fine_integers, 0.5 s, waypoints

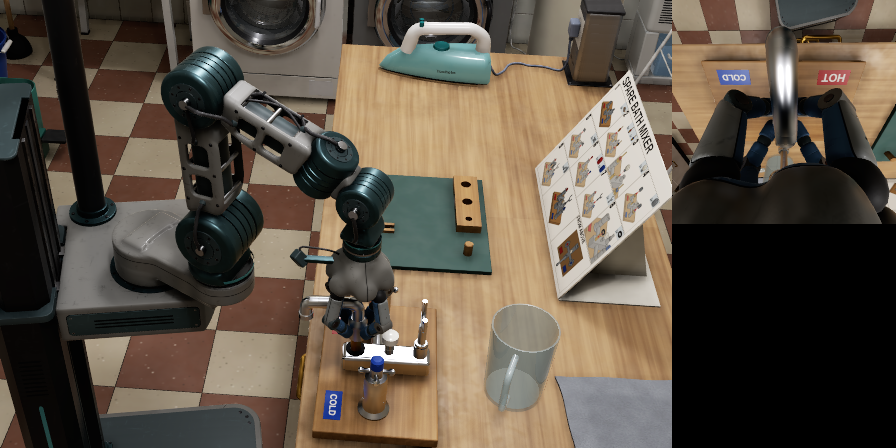R 397 -240 118, 0 1 -100, 83 55 0, 26, tips 0 -20 156, 22 0 155, 0 24 155, -23 0 155. Base. Camera 187 -1316 1221, 12 77 -63, 99 -13 3
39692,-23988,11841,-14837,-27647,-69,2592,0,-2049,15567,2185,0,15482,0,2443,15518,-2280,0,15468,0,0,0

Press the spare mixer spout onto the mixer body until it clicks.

39692,-23988,10641,-14896,-27590,-61,1098,0,-662,14898,237,0,14476,0,321,14490,-380,0,14513,6,0,-4
